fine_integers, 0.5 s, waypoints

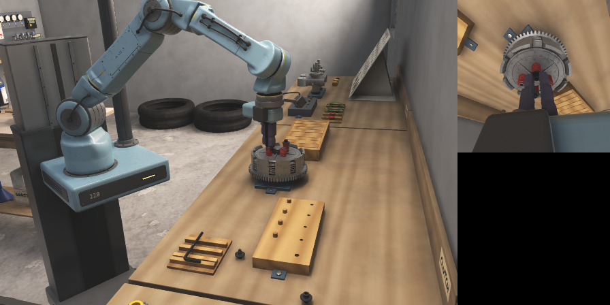R 596 266 113, 0 0 -100, -100 -3 0, 9. Base. Camera 1306 -438 460, -73 59 -35, 64 77 -5
59587,26632,11300,22524,-21896,57,869,0,0,0

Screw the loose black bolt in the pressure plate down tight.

59331,26325,11100,6552,-30727,57,0,4,3,0
